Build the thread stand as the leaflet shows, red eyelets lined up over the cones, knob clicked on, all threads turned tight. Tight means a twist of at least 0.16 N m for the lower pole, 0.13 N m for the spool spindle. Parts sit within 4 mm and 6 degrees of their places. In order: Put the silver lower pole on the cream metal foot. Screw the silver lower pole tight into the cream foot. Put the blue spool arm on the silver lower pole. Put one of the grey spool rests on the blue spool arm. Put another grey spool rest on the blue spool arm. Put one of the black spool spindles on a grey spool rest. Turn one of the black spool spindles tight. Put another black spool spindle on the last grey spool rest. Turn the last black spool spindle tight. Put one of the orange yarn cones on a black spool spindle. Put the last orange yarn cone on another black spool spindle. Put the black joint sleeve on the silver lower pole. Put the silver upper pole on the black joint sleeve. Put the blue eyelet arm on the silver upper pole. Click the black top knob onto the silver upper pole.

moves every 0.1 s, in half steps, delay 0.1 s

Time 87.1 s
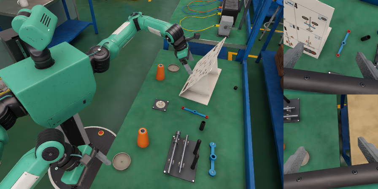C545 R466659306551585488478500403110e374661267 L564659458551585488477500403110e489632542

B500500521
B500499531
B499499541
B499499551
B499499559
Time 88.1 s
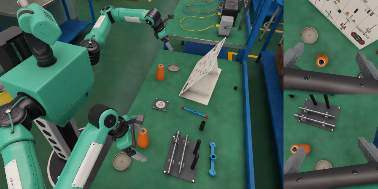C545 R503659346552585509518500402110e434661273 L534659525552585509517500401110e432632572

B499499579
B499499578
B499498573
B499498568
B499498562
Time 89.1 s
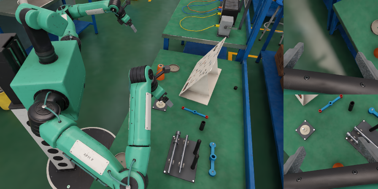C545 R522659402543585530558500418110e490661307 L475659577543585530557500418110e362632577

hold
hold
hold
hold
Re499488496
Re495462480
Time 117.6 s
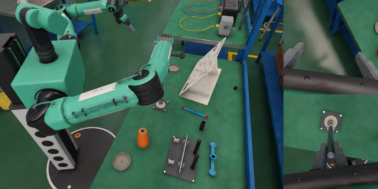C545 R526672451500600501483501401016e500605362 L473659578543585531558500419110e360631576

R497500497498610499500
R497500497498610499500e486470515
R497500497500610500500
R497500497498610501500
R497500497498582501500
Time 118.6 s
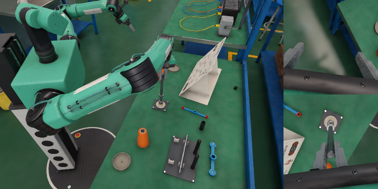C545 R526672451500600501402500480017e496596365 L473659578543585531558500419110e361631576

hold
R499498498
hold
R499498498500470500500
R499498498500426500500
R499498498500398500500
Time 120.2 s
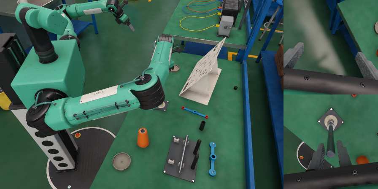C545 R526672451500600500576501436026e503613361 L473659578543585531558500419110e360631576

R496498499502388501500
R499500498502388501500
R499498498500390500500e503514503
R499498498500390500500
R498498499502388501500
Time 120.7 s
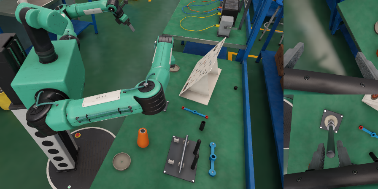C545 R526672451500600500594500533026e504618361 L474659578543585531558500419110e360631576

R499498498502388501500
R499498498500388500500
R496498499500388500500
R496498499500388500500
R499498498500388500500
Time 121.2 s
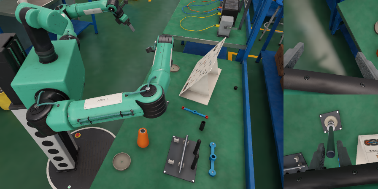C545 R526672451500600500518500598026e505623361 L473659578543585531558500419110e360631576

R499500498500388500500e501508504
R499498498502388501500
R499496498502390501500
R499498498500418500500
R499500498500462500500
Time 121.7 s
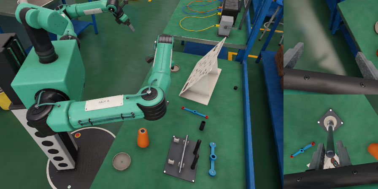C545 R526672451499600501426499567026e506625361 L473659578543585531558500419110e360631576

hold
R498498499501500498500
hold
R497498497500500500487
hold
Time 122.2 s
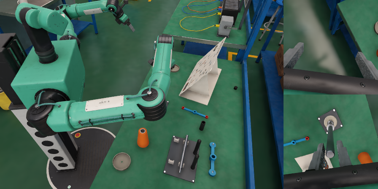C545 R526672451500600501420500560026e506625361 L473659578543585531558500419110e361631576

R499498498
hold
hold
R498498499500530500496
R498498499500574500500
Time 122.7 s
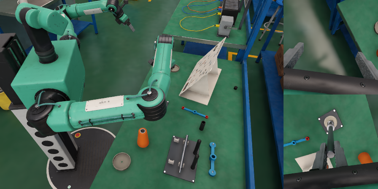C545 R526672451500600500426500567016e506625361 L473659578543585531558500419110e361631576

R496498499500602500500
R499498498500612500500
R499498498500612500500e497482503
R497498497500612500500
R497498497500612500500
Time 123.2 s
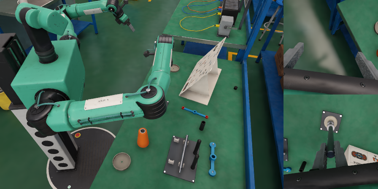C545 R526672451500600501516499599016e505621360 L473659578543585531558500419110e360631576

R499498498498612499500
R499498498498612499500
R497498497500612500500
R497498497500610500500
R497498497498612499500e494478507
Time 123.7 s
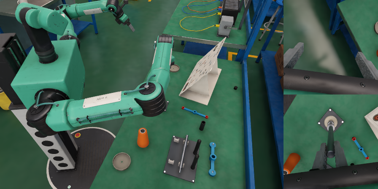C545 R526672451500600501593500536016e504618360 L473659578543585531558500419110e360631576

R497498497498612499500
R497498497500612500500
R497498497500612500500
R497498497498612499500
R497498497498612499500e493476511
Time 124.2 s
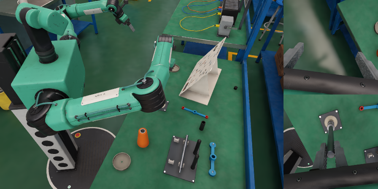C545 R526672451500600501577500437016e503613361 L473659578543585531558500419110e360631576

R497498497500612500500
R497498497500612500500
R497498497498610499500
R497498497498612499500e489472511
R497498497500612500500
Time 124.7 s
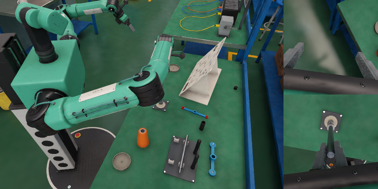C545 R526672451500600501484501401016e501606362 L473659578543585531558500419110e360631576

R497498497498612499500
R497498497498612501500
R497498497498612501500
R497498497498610499500
R497498497498582499500
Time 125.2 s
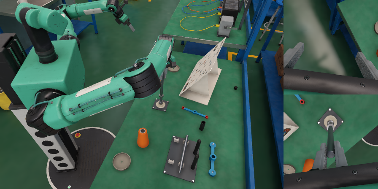C545 R526672451500600501407500464016e498599364 L473659578543585531558500419110e360631576

R497498497498538499500
hold
hold
R497498497499500502510
hold
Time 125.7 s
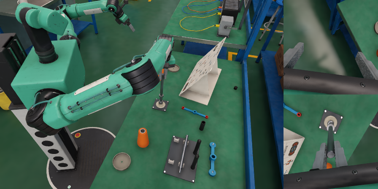C545 R526672451500600501402500480026e497597365 L473659578543585531558500419110e360631576

hold
hold
R499498498501488498500
R499498498501450498500e504508501
R499498498500412500500
R499498498500396500500
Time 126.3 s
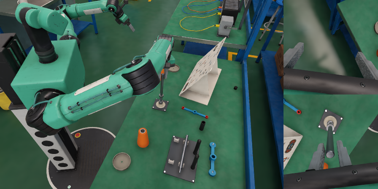C545 R526672451500600500410500457026e498599364 L473659578543585531558500419110e361631576

R499498498502392501500
R498498499502392501500
R498498499500392500500
R499498498500392500500
R499498498500392500500
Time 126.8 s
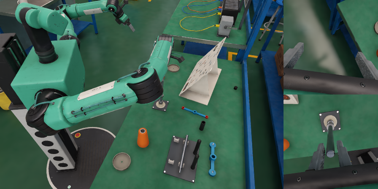C545 R526672451500600500488500401026e501607362 L473659578543585531558500419110e361631576

R499498498502392501500
R499498498502394501500
R499498498500392500500e506518502
R498498499500392500500
R496498499502392501500
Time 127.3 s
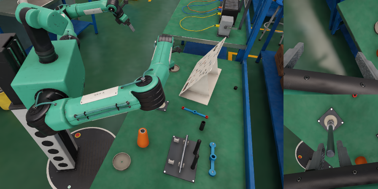C545 R526672451500600500578500437026e503613361 L473659578543585531558500419110e360631576

R499498498502402501500
R499498498500442500500
R498498499500480500500
hold
hold
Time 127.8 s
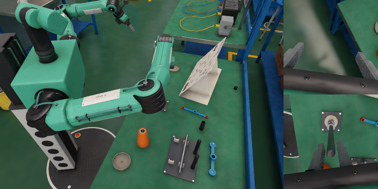C545 R526672451500600500599501489026e504616361 L473659578543585531558500419110e360631576

R499498496500502500487
hold
hold
R496498499
R496498499500510500500
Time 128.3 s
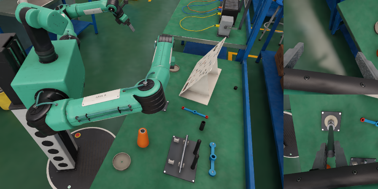C545 R526672451500600500599500489016e504616361 L473659578543585531558500419110e360631576

R497498497500548500496
R497498497500588500500
R497498497500606500500e493476504
R497498497500610500500
R497498497498610499500
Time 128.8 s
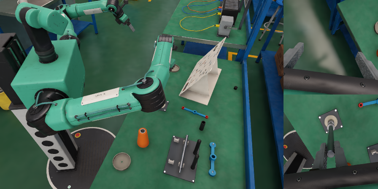C545 R526672451500600501572501431016e503611361 L473659578543585531558500419110e360631576

R497498497498608499500
R497498497498608499500
R497498497498610499500
R497498497498610499500
R497498497498610499500e488472513
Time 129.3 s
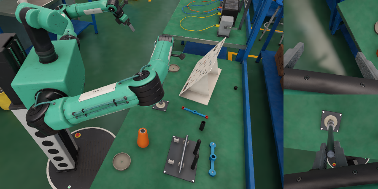C545 R526672451500600501479501402016e501606362 L473659578543585531558500419110e360631576

R497500497498610499500
R497500497498608499500
R497500497498608499500
R497500497498598501500
R497500497498560501500
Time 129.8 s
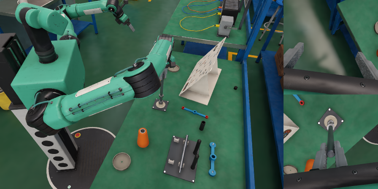C545 R526672451500600501406501466016e497598364 L473659578543585531558500419110e361631576

hold
hold
R497498497500500500510
hold
hold
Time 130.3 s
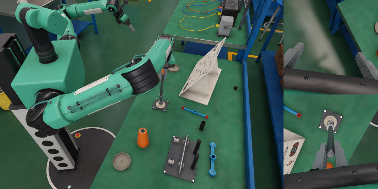C545 R526672451500600501401500483026e497597365 L473659578543585531558500419110e361631576

hold
hold
R499498498500470500500
R499498498500426500500
R499498498500398500500
R499498498500390500500
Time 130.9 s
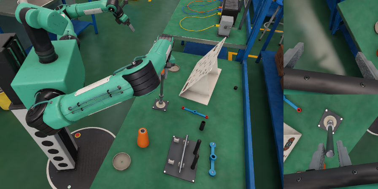C545 R526672451500600501414500449026e499601364 L473659578543585531558500419110e361631576

R499498498502390501500e511526497
R499498498502390501500
R498498499500388500500
R498498499500388500500
R499498498502390501500
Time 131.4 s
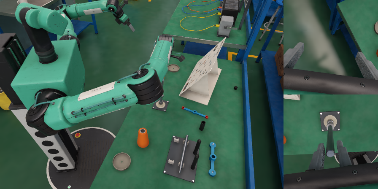C545 R526672451500600500500500400026e501608362 L473659578543585531558500419110e361631576

R499498498502390501500
R499498498501388498500
R498498499501388498500
R499498498502390501500e506518502
R499498498502390501500
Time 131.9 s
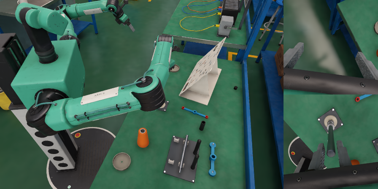C545 R526672451500600500586500449026e503614361 L473659578543585531558500419110e361631576

R497500497500418500500
R496500499500462500500
R498498499
hold
R499498498500500500474
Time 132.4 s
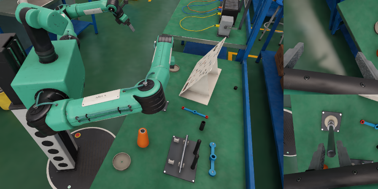C545 R526672451500600501600500494026e504616361 L473659578543585531558500419110e360631576

hold
hold
hold
R497498497500502500500
R497498497500526500500
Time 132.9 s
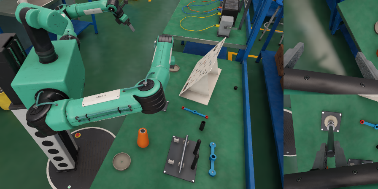C545 R526672451500600501600500494015e504616361 L473659578543585531558500419110e360631576

R497498497500562500500
R497498497500586500500
R497498497500594500500
R497498497500596500500
R497498497498596499500e494480509
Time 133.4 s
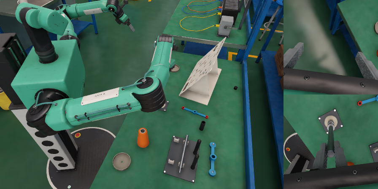C545 R526672451500600501570501428015e503613361 L473659578543585531558500419110e360631576

R497498497498596499500
R497498497500596500500
R497498497500596500500e492476508
R497498497498596499500
R497498497498596499500
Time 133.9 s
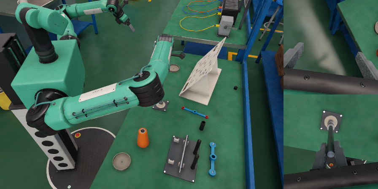C545 R526672451500600501488501401015e501606362 L473659578543585531558500419110e360631576

R497498497500596500500
R497498497500588500500
R497498497498576501500
R497498497498562501500
R497498497498548499500
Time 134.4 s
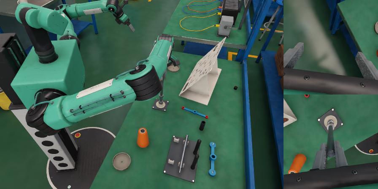C545 R526672451500600501424501435015e499602363 L473659578543585531558500419110e360631576

R497498497498532499500
R497498495499520502500
R499498498500496500500
hold
hold
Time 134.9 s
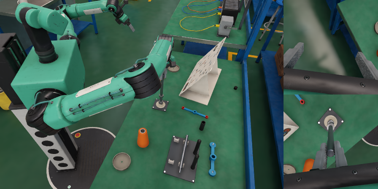C545 R526672451500600501417501444015e499601364 L473659578543585531558500419110e360631576

hold
hold
R497498497500510500500
R497498497500522500500
R499498498500530500500
R499498498500528500500
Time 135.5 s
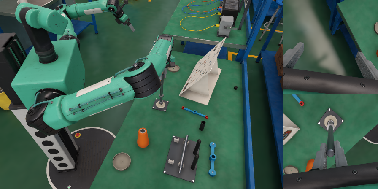C545 R526672452500600501411501455016e498600364 L473659578543585531558500419110e361631576

R497498497500518500500
R497498497500508500500
hold
hold
R497498497500502500521
hold
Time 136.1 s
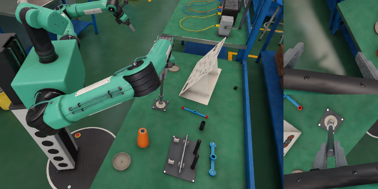C545 R526672452501600501408501462015e498599364 L473659578543585531558500419110e360631576

hold
hold
hold
hold
R499488498
R501476496
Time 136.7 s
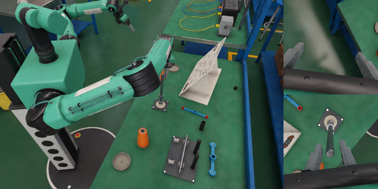C545 R526671451500600501407501462036e498599364 L473659578543585531558500419110e360631576

R505464491501496498500
R511458484501490496500
R521466470502482492500
R533482455501472490500
R546504436500462485500
